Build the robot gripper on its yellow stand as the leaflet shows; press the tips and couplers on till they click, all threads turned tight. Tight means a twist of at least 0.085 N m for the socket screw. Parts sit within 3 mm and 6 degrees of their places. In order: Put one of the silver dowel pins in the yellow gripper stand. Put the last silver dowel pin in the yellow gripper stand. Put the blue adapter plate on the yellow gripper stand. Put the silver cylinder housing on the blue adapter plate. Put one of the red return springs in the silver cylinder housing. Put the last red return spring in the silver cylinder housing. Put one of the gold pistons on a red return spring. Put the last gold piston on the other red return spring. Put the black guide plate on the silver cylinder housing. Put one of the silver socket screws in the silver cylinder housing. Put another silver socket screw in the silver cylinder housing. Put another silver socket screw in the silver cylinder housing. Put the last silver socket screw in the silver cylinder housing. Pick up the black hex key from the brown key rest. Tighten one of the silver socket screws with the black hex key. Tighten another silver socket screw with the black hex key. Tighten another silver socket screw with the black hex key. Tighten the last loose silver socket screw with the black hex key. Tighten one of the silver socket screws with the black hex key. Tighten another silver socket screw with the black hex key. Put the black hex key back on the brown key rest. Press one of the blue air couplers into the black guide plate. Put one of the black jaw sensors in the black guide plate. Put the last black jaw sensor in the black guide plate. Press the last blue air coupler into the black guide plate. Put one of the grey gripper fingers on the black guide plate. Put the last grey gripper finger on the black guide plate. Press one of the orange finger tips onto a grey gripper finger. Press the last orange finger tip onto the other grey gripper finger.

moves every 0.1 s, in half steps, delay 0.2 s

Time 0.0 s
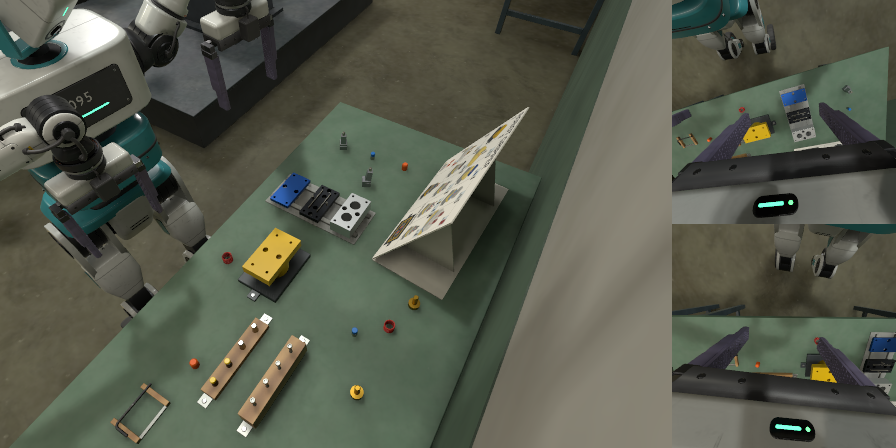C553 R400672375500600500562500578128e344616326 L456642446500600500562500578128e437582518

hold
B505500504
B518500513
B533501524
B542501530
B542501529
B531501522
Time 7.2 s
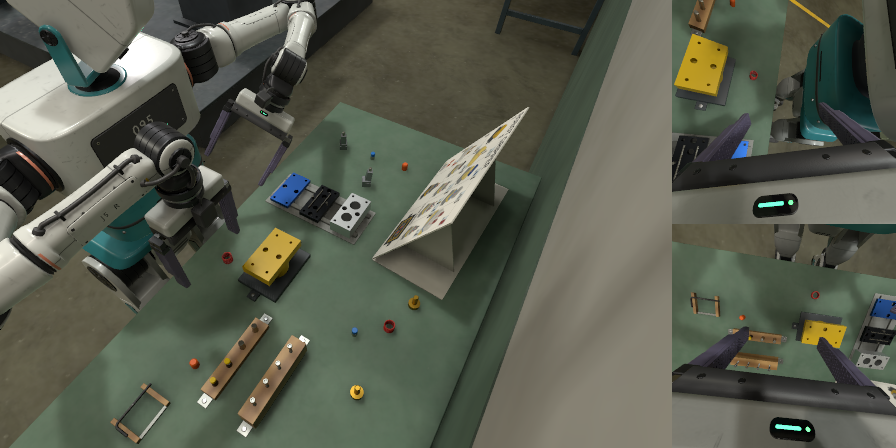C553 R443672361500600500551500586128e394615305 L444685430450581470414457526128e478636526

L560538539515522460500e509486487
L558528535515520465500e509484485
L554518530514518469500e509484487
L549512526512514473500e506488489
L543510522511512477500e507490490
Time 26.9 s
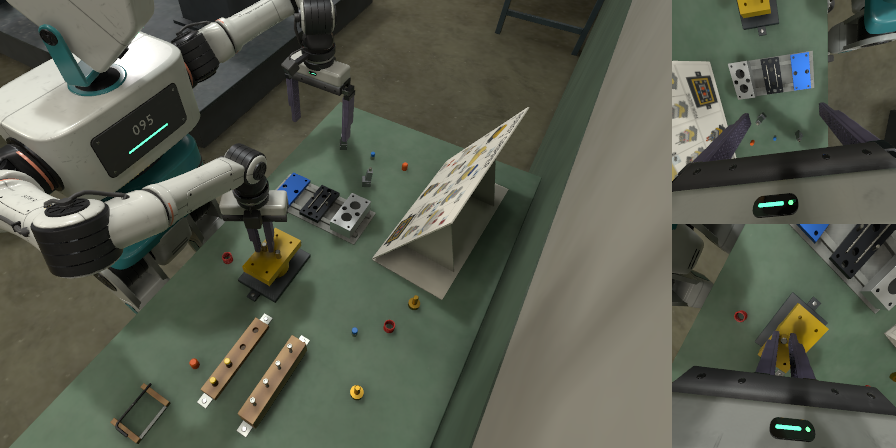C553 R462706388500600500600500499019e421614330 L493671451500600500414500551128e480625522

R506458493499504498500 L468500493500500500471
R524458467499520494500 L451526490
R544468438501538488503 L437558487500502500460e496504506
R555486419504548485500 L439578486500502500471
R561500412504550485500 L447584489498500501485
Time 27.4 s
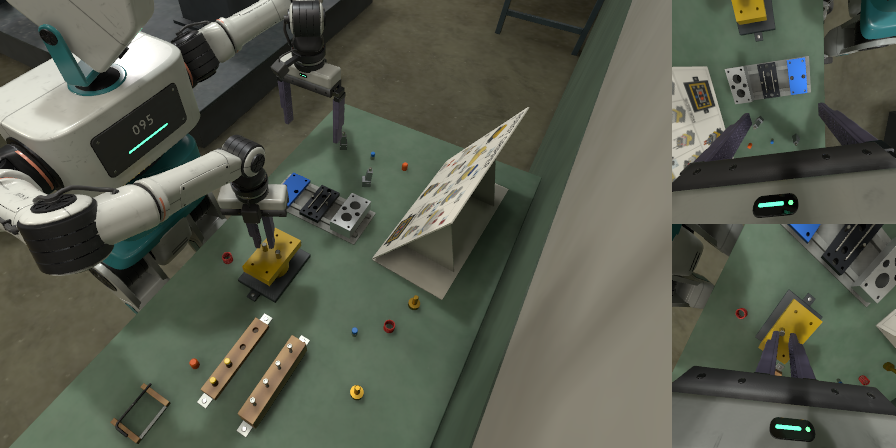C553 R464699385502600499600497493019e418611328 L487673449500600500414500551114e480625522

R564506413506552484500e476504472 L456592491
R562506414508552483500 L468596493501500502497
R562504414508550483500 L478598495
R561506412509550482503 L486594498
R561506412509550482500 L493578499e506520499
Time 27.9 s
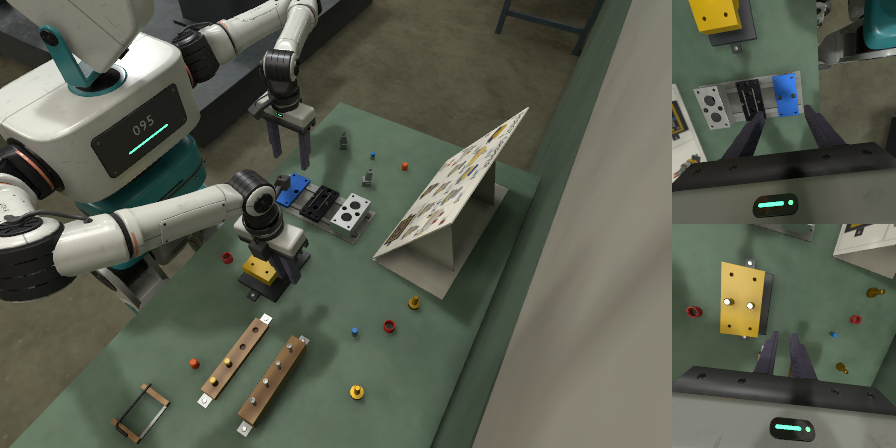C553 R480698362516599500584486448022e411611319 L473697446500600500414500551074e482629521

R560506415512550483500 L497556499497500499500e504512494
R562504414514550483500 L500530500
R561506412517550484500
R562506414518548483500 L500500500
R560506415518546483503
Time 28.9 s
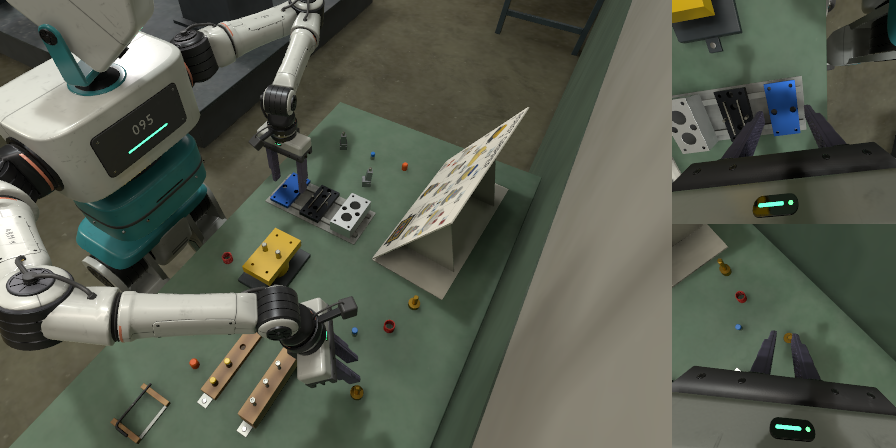C553 R513704315544590499504497400028e409628312 L471716446500600500414500551074e483635519

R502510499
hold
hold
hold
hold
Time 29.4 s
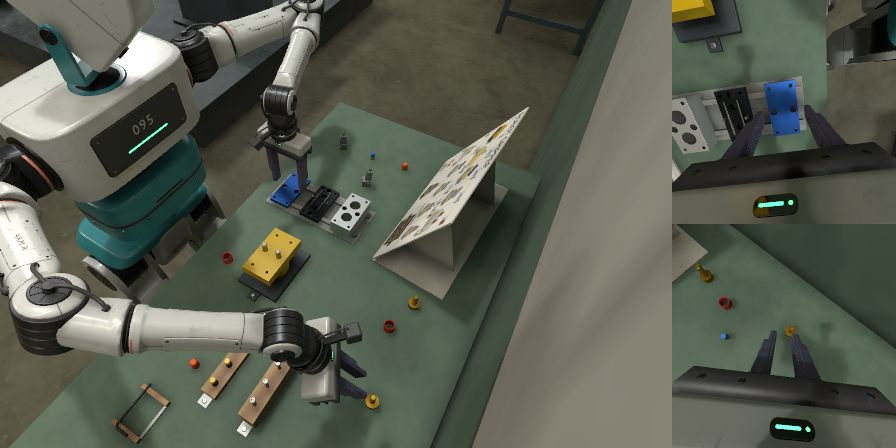C553 R515710312547588499499500400028e410632312 L471716446500600500414500551074e483635519

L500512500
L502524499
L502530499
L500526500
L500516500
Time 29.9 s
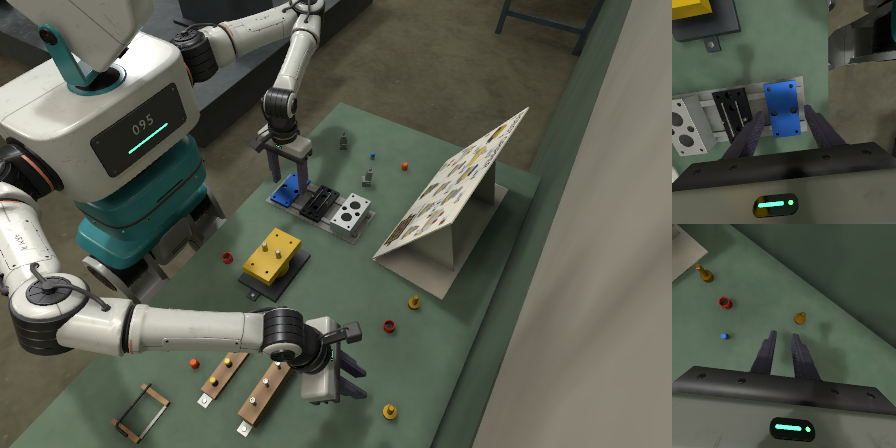C553 R515710312547588499499500400028e410632312 L471718446500600500414500551074e484635519

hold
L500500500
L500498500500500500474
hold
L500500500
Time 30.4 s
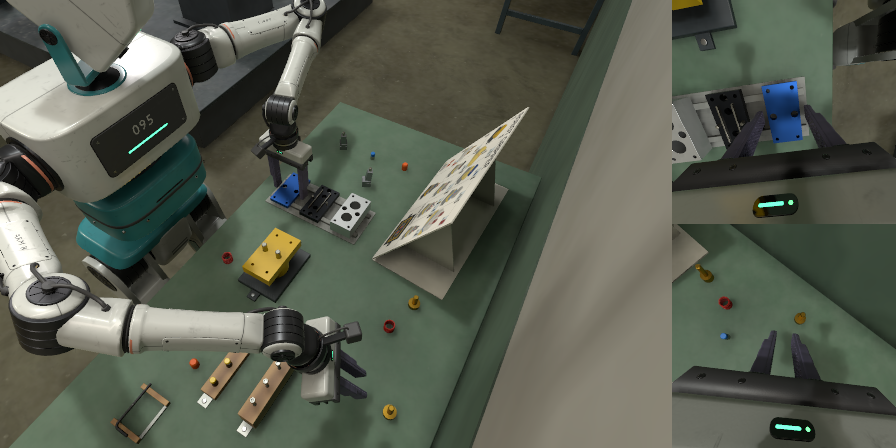C553 R515710312547588499499500400028e410632312 L471722446500600500414500551074e484637518

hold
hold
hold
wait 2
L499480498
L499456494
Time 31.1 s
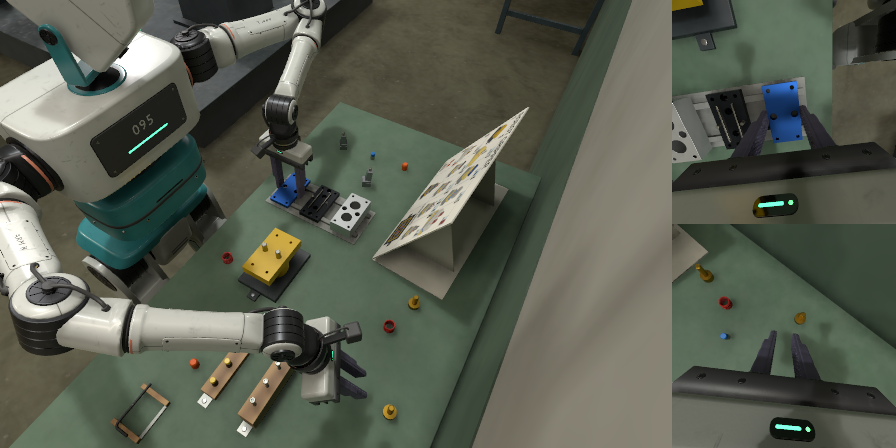C553 R515710312547588499499500400028e410632312 L471722446500600500414500551058e484637518

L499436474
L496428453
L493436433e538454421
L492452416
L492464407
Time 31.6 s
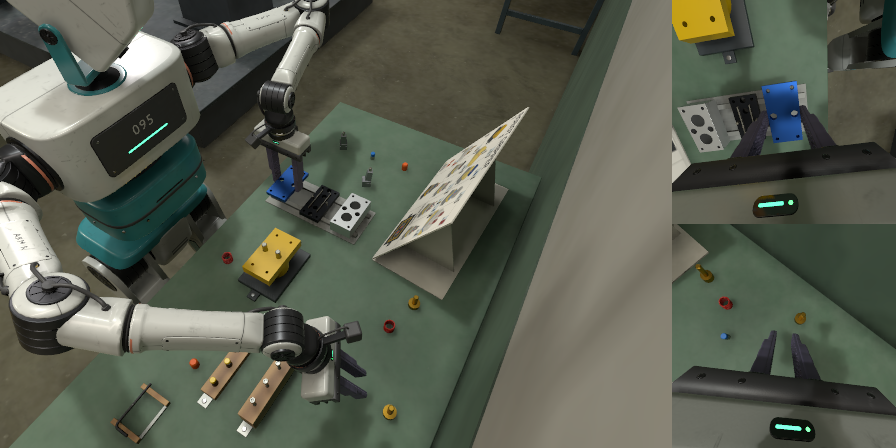C553 R515710312547588499499500400028e410632312 L471708439500600500414500551058e487632513

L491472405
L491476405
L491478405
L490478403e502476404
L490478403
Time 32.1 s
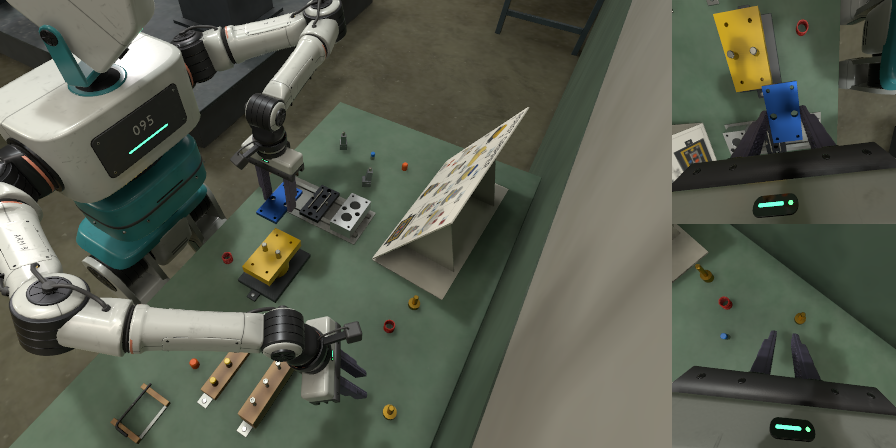C553 R515710312547588499499500400028e410632312 L469699413500600501414500551058e496623485

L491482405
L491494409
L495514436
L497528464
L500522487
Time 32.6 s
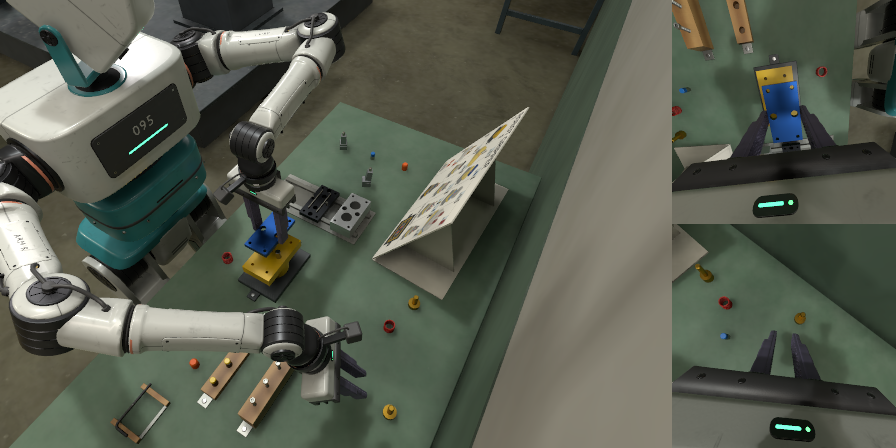C553 R515710312547588499499500400028e410632312 L466695388500600501414500551058e495619459

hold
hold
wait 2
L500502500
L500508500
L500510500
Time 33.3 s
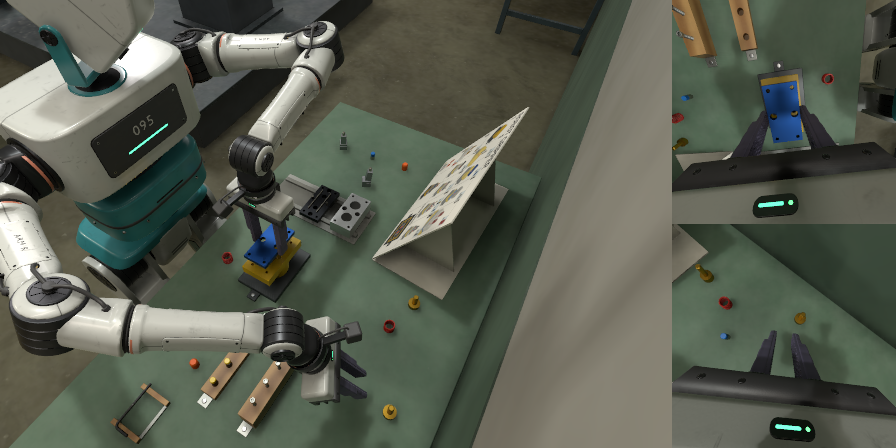C553 R515710312547588499499500400028e410633312 L466699385500600500414500551058e494622454

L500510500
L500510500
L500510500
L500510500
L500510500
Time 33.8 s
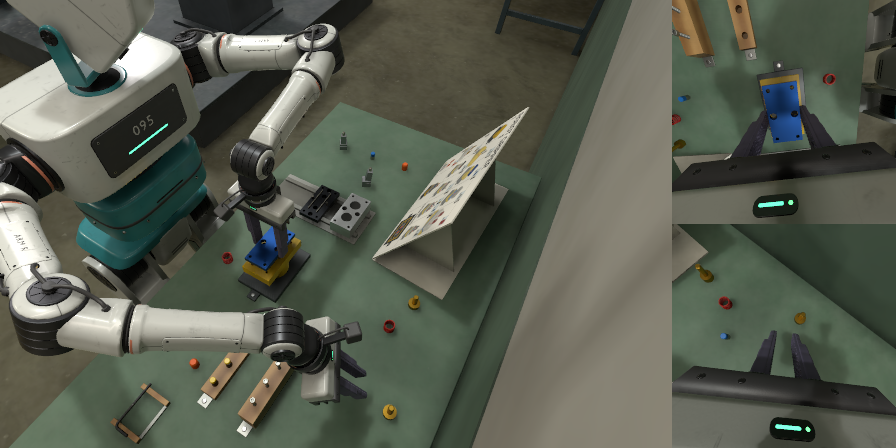C553 R515710312547588499499500400028e410633312 L466702385500600500414500551058e494623454

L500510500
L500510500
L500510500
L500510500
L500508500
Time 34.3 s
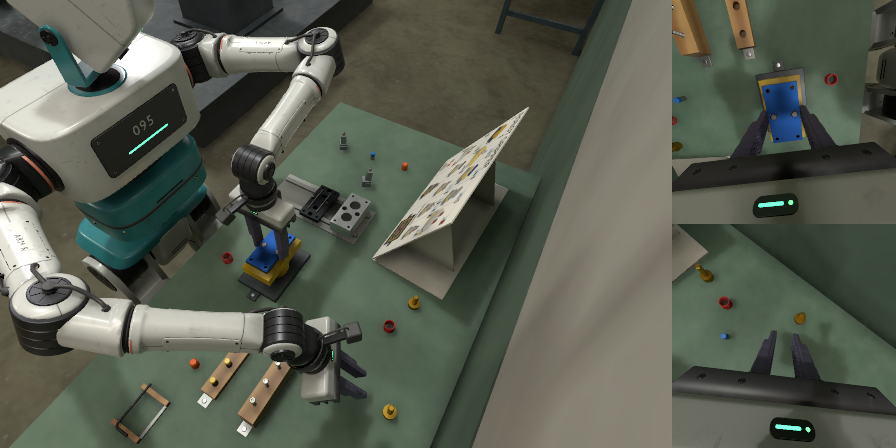C553 R515710312547588499499500400028e410633312 L466705385500600500414500551058e495625454

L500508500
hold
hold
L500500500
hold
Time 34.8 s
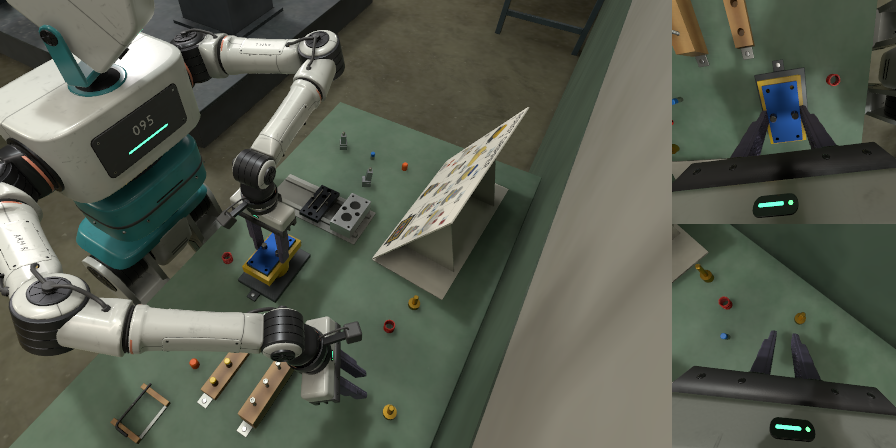C553 R515710312547588499499500400028e410633312 L466707385500600500414500551058e495626453

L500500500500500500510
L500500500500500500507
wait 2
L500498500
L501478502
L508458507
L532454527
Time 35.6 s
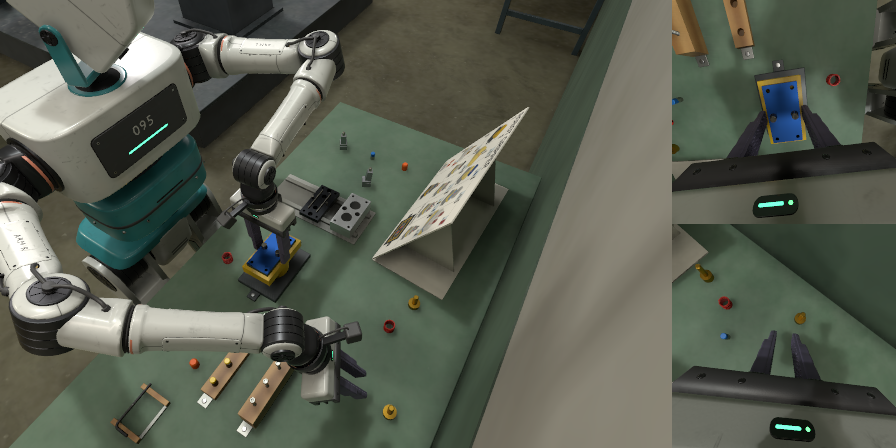C553 R515710312547588499499500400028e410633312 L466707385500600500414500551065e495626453

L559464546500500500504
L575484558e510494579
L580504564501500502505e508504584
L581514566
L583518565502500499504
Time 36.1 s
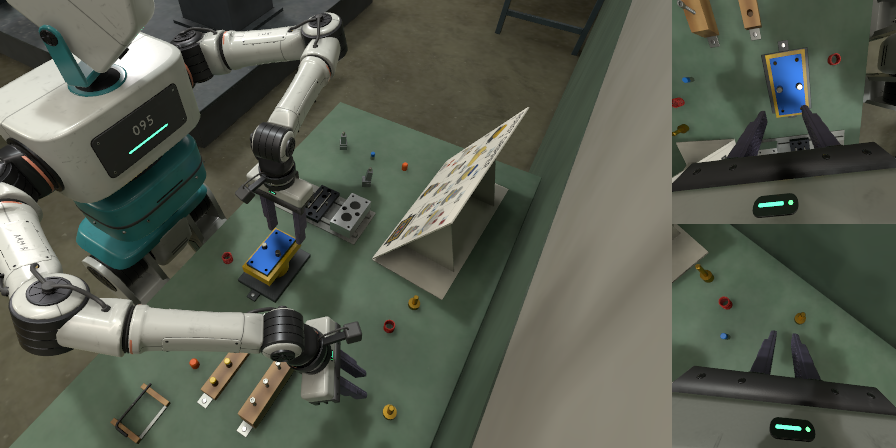C553 R515710312547588499499500400028e410633312 L477698394500600499414501551065e496622467

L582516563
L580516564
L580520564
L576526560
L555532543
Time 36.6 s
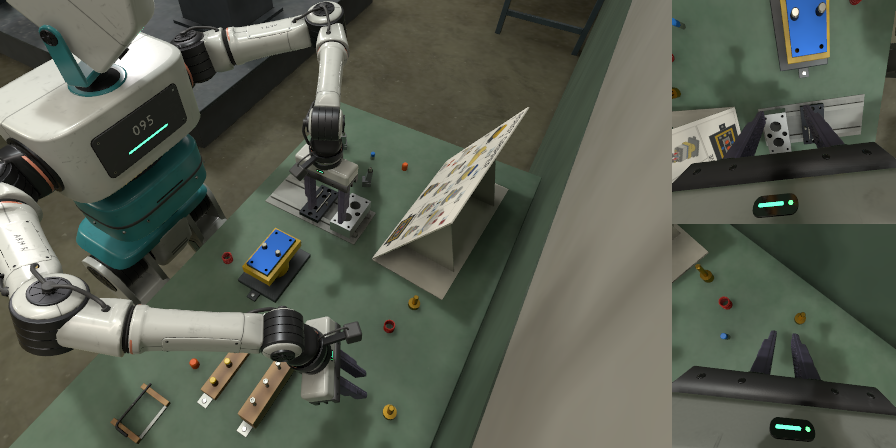C553 R515710312547588499499500400028e410633312 L499702412500600499414500551071e496627487

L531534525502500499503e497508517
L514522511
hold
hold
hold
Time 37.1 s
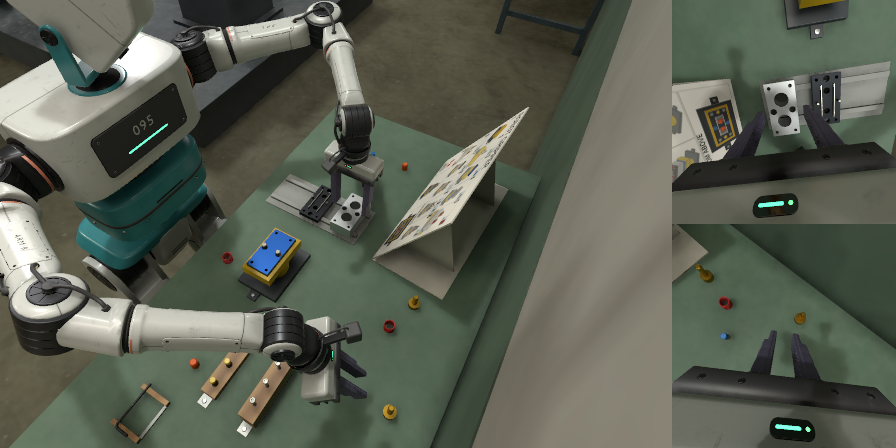C553 R515710312547588499499500400028e410632312 L512710422499600500414499551075e495631494

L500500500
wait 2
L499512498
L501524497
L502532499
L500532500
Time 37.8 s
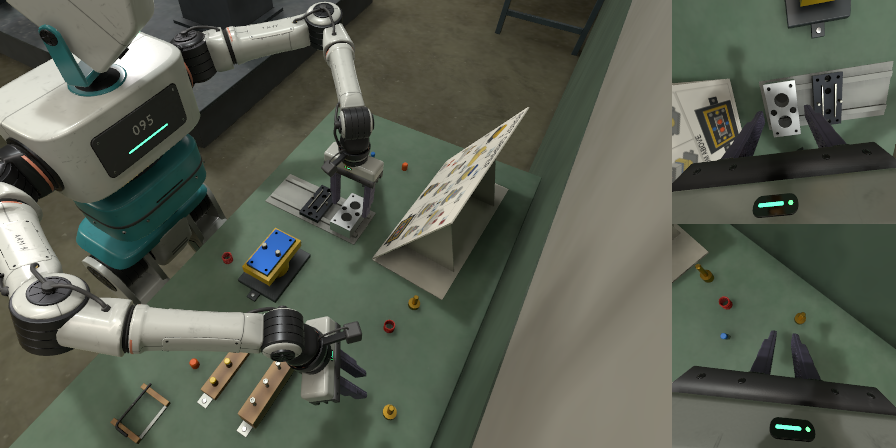C553 R515710312547588499499500400028e410632312 L512711422500600500414500551074e495631494

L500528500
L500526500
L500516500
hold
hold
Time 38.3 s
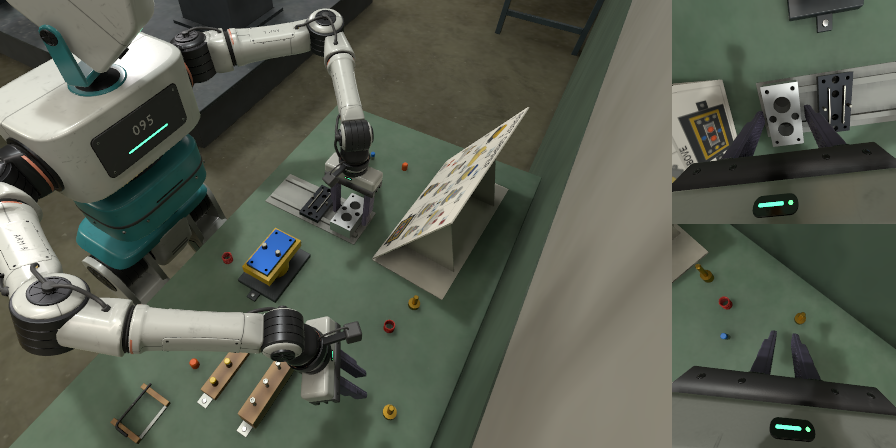C553 R515710312547588499499500400028e410632312 L512719422500600500414500551074e496634493

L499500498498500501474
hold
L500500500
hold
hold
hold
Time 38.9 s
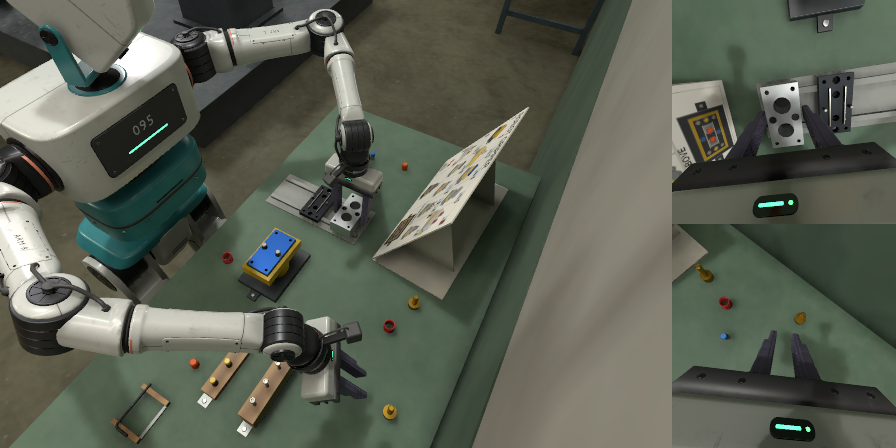C553 R515710312547588499499500400028e410632312 L512719422499600500414500551058e496635493

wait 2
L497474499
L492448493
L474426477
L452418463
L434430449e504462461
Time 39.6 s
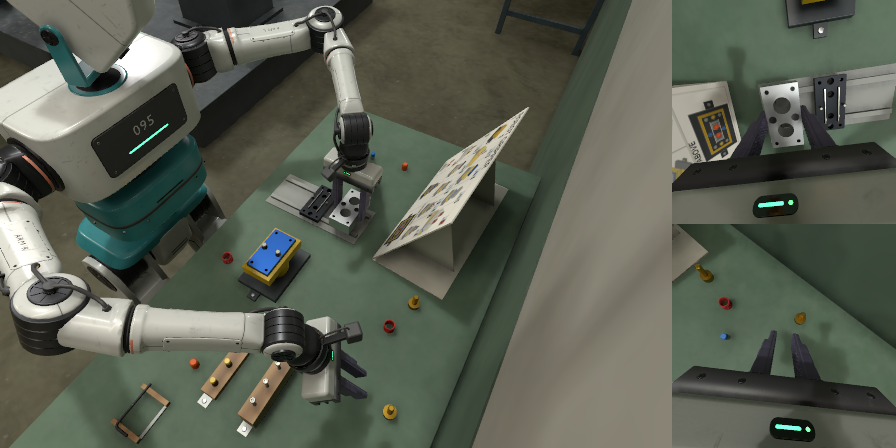C553 R515710312547588499499500400028e410633312 L511712421499600499414500551058e496633494

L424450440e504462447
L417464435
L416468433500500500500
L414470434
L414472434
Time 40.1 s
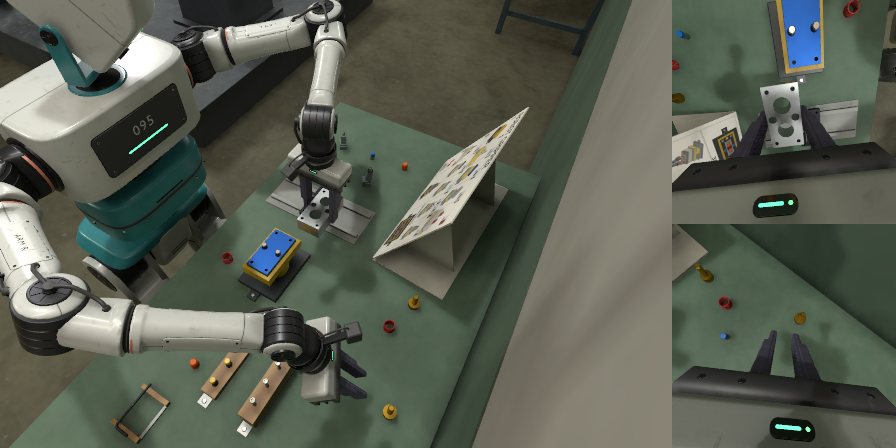C553 R515710312547588499499500400028e410632312 L491698405500600500414500551058e497624482

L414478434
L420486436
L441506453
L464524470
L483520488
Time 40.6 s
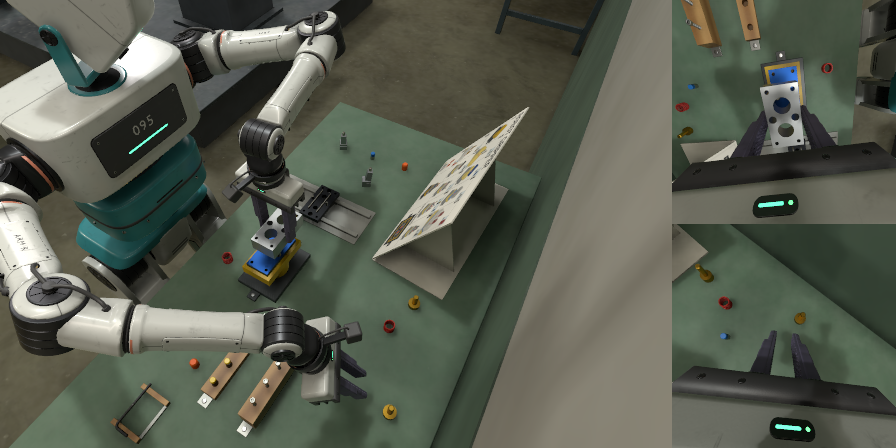C553 R515710312547588499499500400028e410632312 L469693388500600500414500551058e495619460

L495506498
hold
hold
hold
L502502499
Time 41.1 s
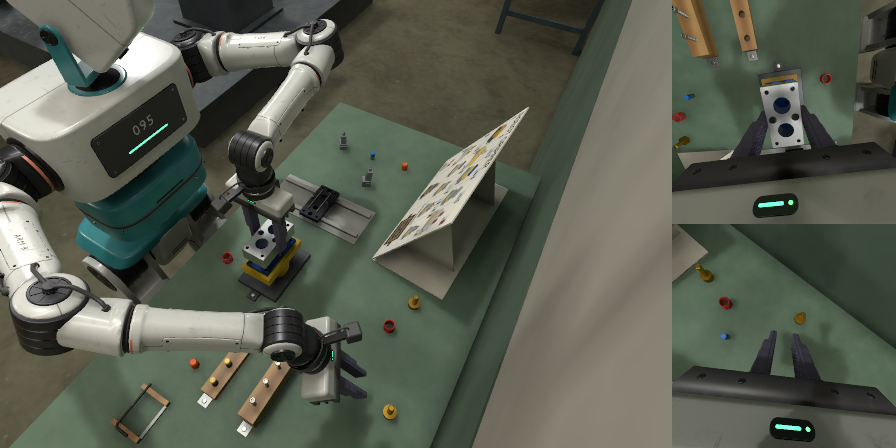C553 R515710312547588499499500400028e410632312 L466697385500600500414500551058e494621455

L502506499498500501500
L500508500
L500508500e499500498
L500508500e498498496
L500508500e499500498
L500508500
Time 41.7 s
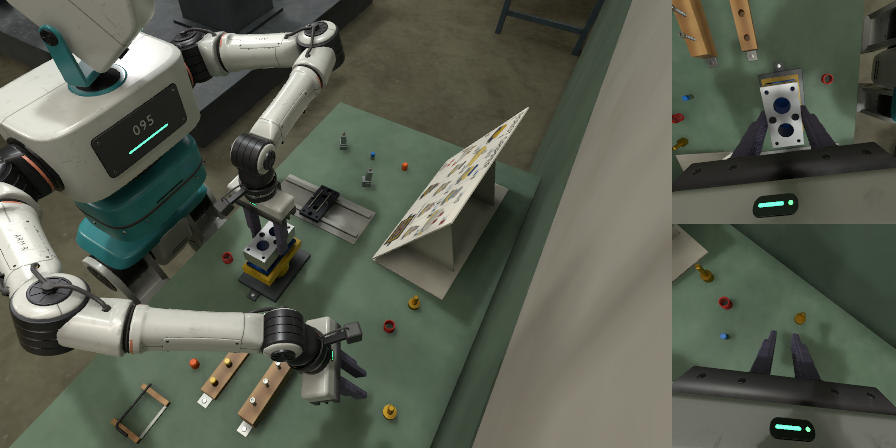C553 R515710312547588499499500400028e410632312 L466699385499600499414500551058e494622455

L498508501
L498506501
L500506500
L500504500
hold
